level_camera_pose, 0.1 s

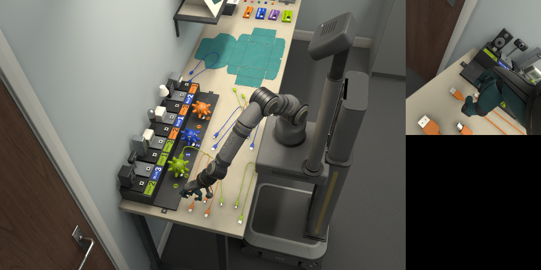R -144 1444 862, -4 99 -16, -96 1 27, 16, tips 14 20 90, 14 59 92, 5 37 62. Base. Camera 1491, -5 77 64, 100 7 0
R464861466496599484404501527016t500500500i500500500m500500500 B500500500

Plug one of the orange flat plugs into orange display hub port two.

R464863465496599484404501528016
